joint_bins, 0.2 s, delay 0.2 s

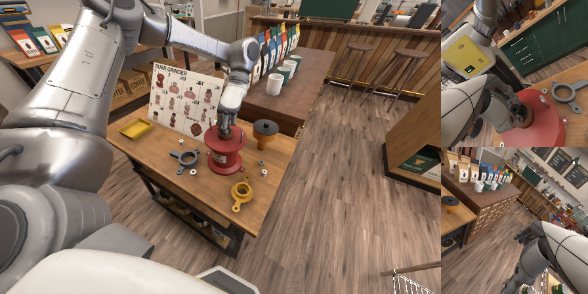R joints 16 106 31 109 -75 94 -150, 407 -389 444, 0 0 -100, 100 0 0, 104, tips 9 -10 133, 25 112 135, 7 113 135, -11 113 131. L joints 107 54 -117 81 -37 96 36, 543 204 194, 0 1 -100, 100 8 0, 17, tips 16 -33 134, 26 -67 136, 7 -67 135, -11 -47 60. Torso joints 646. Base. Head 25 45. Camera 129 32 547, 64 30 -71, 42 -91 0

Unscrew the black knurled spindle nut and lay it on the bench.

128 128 128 128 128 128 128 255 128 128 128 128 128 128 128 128 128 128 128 128 127 131 128 130 132 122 138 5 129 124 126 128 129 127 127 129 128 128 128 128 128 128 128 128 128 128
